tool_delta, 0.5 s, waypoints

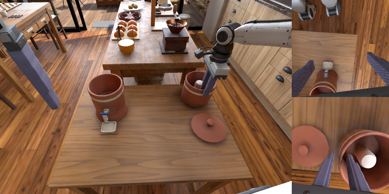R 270 457 468, 0 100 0, 0 0 100, 30. L -239 197 156, 0 100 0, -97 0 -26, 128. Base. Head -15 47. Camera 589, 0 73 68, 100 0 0

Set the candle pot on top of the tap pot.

R501500529500500501470 L500500500 B500500500 E500500
